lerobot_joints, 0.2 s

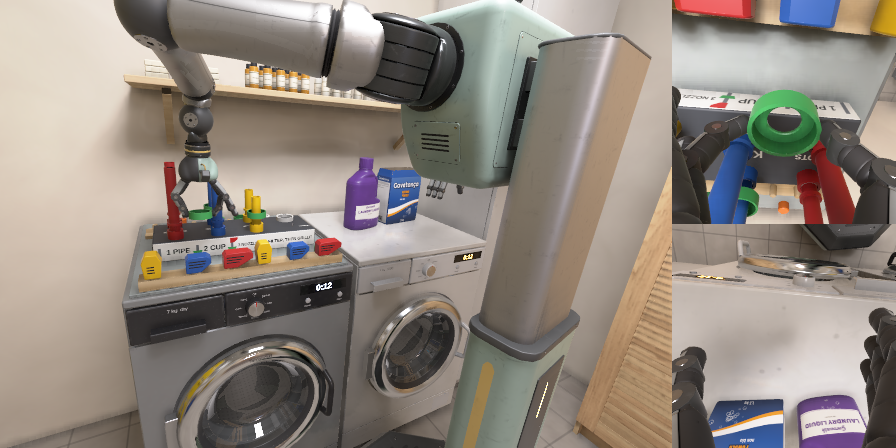R joints -25 111 19 142 -71 6 61, 325 -351 211, 0 0 -100, 0 100 0, 126, tips 0 -75 145, 23 74 147, 0 74 147, -23 74 147. L joints 106 58 -118 92 -71 5 25, 555 406 165, 8 0 -100, 15 99 1, 52, tips 0 36 145, 23 -85 142, 0 -34 146, -23 -81 144. Torso joints 839. Base. Camera -304 613 409, 75 -58 -30, -59 -80 6
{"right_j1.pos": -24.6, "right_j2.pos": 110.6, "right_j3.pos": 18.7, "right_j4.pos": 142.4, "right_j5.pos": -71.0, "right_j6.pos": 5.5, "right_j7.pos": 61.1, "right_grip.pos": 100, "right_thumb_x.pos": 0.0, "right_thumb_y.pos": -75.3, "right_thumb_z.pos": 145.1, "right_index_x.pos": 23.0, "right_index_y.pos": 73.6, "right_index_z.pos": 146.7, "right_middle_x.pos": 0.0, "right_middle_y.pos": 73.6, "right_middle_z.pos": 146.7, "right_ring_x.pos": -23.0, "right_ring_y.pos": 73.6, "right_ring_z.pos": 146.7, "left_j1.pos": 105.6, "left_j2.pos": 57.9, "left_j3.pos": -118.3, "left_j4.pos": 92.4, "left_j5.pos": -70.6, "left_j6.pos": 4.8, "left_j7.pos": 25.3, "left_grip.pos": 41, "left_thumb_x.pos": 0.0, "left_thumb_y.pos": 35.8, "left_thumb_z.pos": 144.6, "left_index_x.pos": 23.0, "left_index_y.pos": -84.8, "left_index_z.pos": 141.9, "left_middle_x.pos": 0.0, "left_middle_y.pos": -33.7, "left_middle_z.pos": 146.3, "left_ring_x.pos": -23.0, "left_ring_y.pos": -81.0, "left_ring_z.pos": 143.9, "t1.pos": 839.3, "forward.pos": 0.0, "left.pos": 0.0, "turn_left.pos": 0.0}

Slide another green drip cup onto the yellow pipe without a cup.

{"right_j1.pos": -24.6, "right_j2.pos": 110.6, "right_j3.pos": 18.7, "right_j4.pos": 142.3, "right_j5.pos": -71.0, "right_j6.pos": 5.5, "right_j7.pos": 61.0, "right_grip.pos": 100, "right_thumb_x.pos": 0.0, "right_thumb_y.pos": -75.3, "right_thumb_z.pos": 145.1, "right_index_x.pos": 23.0, "right_index_y.pos": 73.6, "right_index_z.pos": 146.8, "right_middle_x.pos": 0.0, "right_middle_y.pos": 73.6, "right_middle_z.pos": 146.8, "right_ring_x.pos": -23.0, "right_ring_y.pos": 73.6, "right_ring_z.pos": 146.8, "left_j1.pos": 107.2, "left_j2.pos": 56.2, "left_j3.pos": -114.8, "left_j4.pos": 97.2, "left_j5.pos": -73.7, "left_j6.pos": 5.8, "left_j7.pos": 32.3, "left_grip.pos": 30, "left_thumb_x.pos": 0.0, "left_thumb_y.pos": 22.5, "left_thumb_z.pos": 142.4, "left_index_x.pos": 23.0, "left_index_y.pos": -80.4, "left_index_z.pos": 143.6, "left_middle_x.pos": 0.0, "left_middle_y.pos": -13.6, "left_middle_z.pos": 141.2, "left_ring_x.pos": -23.0, "left_ring_y.pos": -78.8, "left_ring_z.pos": 144.5, "t1.pos": 839.2, "forward.pos": 0.0, "left.pos": 0.1, "turn_left.pos": 0.0}
